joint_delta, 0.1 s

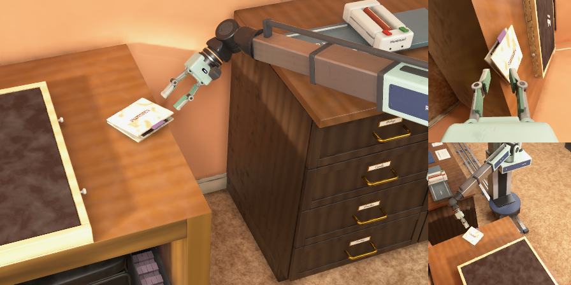R joints 65 79 169 169 57 -75 -160, 562 -662 41, 79 21 -57, 61 -25 75, 38. Torso joints 593. Base. Camera 958 668 1087, -27 -71 -65, -94 34 2

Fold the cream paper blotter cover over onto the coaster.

R502510498498486495509520 B500500500
